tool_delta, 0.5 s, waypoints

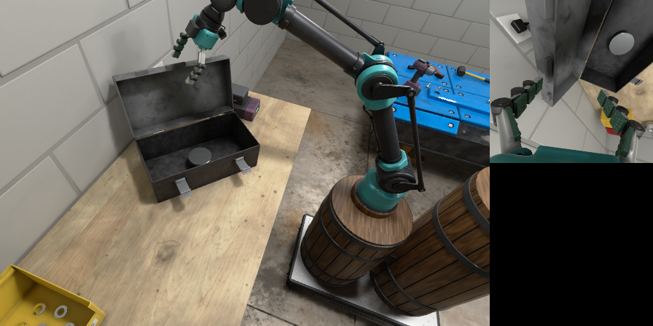R -161 471 778, -52 86 -5, 47 24 -85, 106. Camera 824, 6 76 64, 100 -8 0

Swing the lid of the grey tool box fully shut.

R535449552502497499500
